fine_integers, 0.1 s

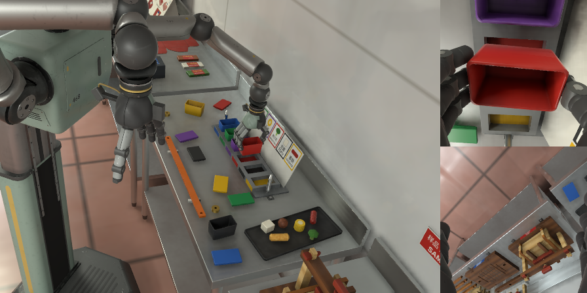R 457 -311 548, 0 0 -100, 0 100 0, 126, tips 0 -75 145, 23 74 147, 0 74 147, -23 74 147. L 547 485 100, 0 0 -100, 78 62 0, 80, tips 0 52 145, 23 -46 147, 0 -46 147, -23 -46 147. Base. Camera 797 -956 1101, -20 79 -58, 94 32 11
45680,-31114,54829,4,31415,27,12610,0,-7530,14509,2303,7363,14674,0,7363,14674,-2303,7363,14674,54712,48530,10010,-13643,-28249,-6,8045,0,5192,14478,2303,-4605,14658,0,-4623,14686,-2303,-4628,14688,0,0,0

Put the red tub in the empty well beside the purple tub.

45564,-31055,54887,7,31412,37,12610,0,-7528,14510,2303,7360,14675,0,7360,14675,-2303,7360,14675,54870,48446,8491,-13597,-28380,55,6586,0,4157,14491,2303,-3930,14645,0,-3956,14675,-2303,-3960,14679,-5,13,-1
